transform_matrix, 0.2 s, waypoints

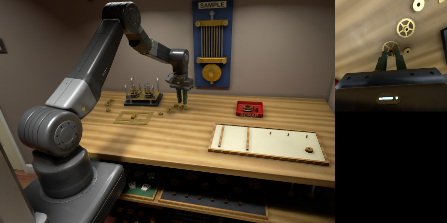R 700 -201 47, 1 0 -100, 36 93 0, 20. Base. Camera -381 -472 592, 84 27 -47, 27 -96 -8
matrix: -0.934 0.358 0.006 0.700 0.358 0.934 0.000 -0.201 -0.006 0.002 -1.000 0.047; gripper: 0.020
base: 0.000 0.000 0.000

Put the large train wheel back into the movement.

matrix: -0.934 0.358 0.005 0.699 0.358 0.934 0.000 -0.201 -0.005 0.002 -1.000 0.034
